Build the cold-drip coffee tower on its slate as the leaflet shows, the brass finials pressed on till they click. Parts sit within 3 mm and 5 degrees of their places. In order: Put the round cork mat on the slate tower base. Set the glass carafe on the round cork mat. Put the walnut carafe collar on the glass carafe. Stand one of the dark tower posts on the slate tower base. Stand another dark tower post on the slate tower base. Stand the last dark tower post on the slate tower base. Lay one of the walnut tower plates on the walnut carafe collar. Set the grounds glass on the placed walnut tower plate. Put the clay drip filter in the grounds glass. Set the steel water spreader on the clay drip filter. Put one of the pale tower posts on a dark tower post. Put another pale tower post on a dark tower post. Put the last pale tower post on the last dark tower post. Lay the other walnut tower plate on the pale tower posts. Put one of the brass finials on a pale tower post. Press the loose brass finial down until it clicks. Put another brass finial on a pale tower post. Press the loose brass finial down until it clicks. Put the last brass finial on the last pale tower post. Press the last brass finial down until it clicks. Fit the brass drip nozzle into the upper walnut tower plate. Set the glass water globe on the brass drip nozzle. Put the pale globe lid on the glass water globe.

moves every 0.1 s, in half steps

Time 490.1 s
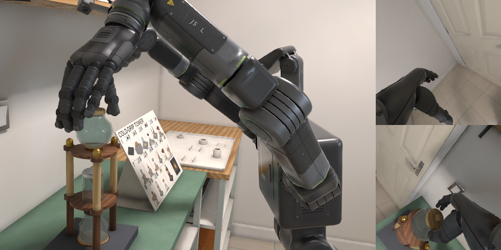C513 R443547495498600500401498488062t515508625i524585626m506585625r490540563l479539557e511532557 L465529396500600500544500590096t515512623i521394624m504394625r487393622l472396602e540526416

Rl500500502
hold
Rr500500501
R503494503
R503484503
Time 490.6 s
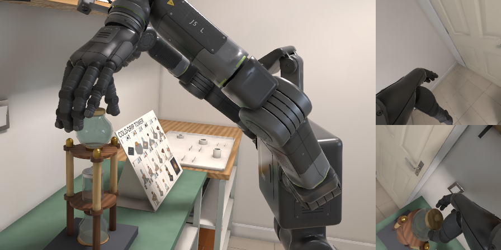C513 R443547495498600500401498488062t515508625i524585626m506585625r490540566l478539559e511532557 L465529396500600500544500590096t515512623i521394624m504394625r487393622l472396602e540526416

R504470501t500496500i500505500m500504500
R506456502t500490500i500510500m500510500
R512452507t500487500i500513500m500513500
R532458521500500500500
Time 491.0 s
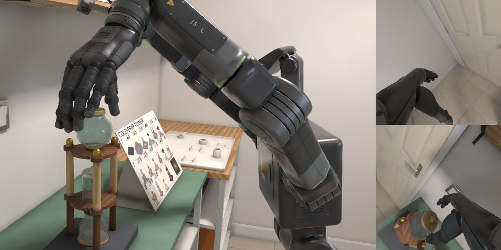C513 R444539495498600500401498488085t515497625i524597626m506597625r490540566l478539559e515530550 L465529396500600500544500590096t515512623i521394624m504394625r487393622l472396602e540526416

R556466539
R576470553e498466604
R588474560e507466604
R598474562
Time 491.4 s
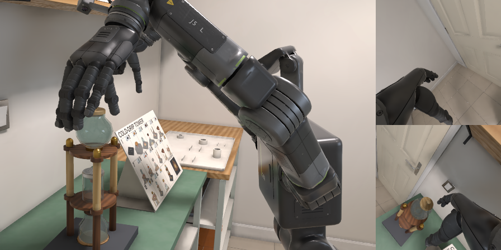C513 R459533505497600500401497488090t515495625i524599626m506599625r490540566l478539559e515523569 L465529397500600500544500590096t515512623i521394624m504394625r487393622l472396602e540526416

R595474559
R587476551
R572480545
R552486533
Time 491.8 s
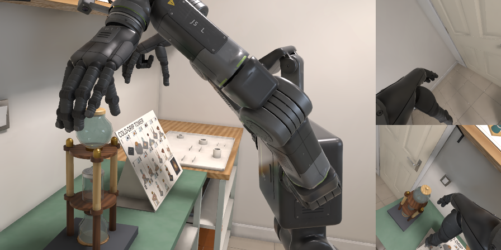C513 R476528515497600500401497488090t515495625i524599626m506599625r490540566l478539559e518519584 L465529396500600500544500590096t515512623i521394624m504394625r487393622l472396602e540527416

R534488524
R519494512
R512496507
hold
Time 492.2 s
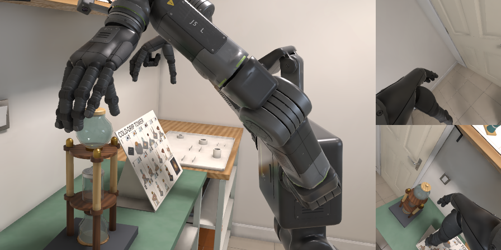C513 R479527517498600500401498488090t515495625i524599626m506599625r490540566l478539559e520519587 L465529396500600500544500590096t515512623i521394624m504394625r487393622l472396602e540527416

hold
hold
hold
hold
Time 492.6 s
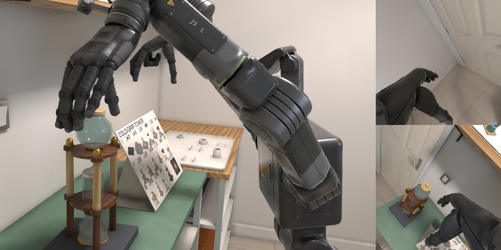C513 R479527517498600500401498488090t515495625i524599626m506599625r490540566l478539559e520519588 L465529396500600500544500590096t515512623i521394624m504394625r487393622l472396602e540527416

R501498503
hold
hold
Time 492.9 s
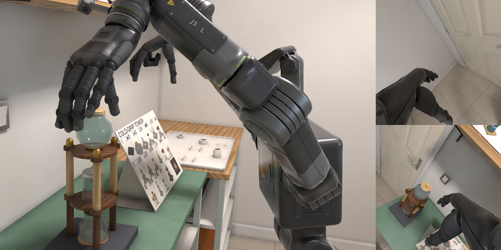C513 R479527517498600500401498488090t515495625i524599626m506599625r490540566l478539559e520519588 L465529396500600500544500590096t515512623i521394624m504394625r487393622l472396602e540527416

R503498503
done
